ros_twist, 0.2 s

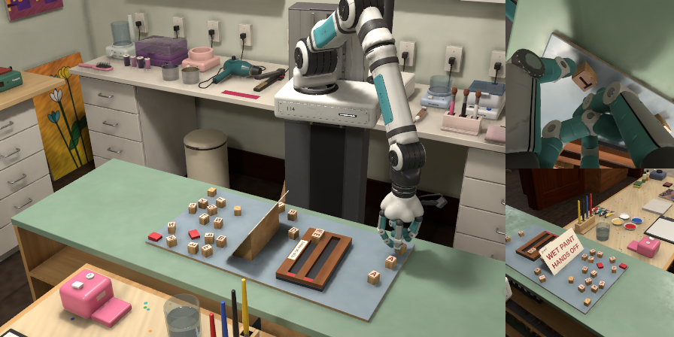R 501 356 45, 0 0 -100, 84 -54 0, 29, tips 0 -37 146, -14 4 119, 9 13 147, -9 13 146, 20 7 92. Base. Camera 1795 496 927, -82 -34 -46, -37 93 -4

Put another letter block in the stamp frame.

twist: {linear: {x: 0.003, y: -0.001, z: -0.033}, angular: {x: 0.00, y: 0.00, z: 0.00}}
gripper: {position: 0.029}
thumb: {thumb_x: 0.000, thumb_y: 0.000, thumb_z: 0.000}
index: {index_x: 0.000, index_y: 0.000, index_z: 0.000}
middle: {middle_x: 0.000, middle_y: 0.000, middle_z: 0.000}
ring: {ring_x: 0.000, ring_y: 0.000, ring_z: 0.000}
little: {little_x: 0.000, little_y: 0.000, little_z: 0.000}
cmd_vel: {linear: {x: 0.000, y: 0.000}, angular: {z: 0.00}}
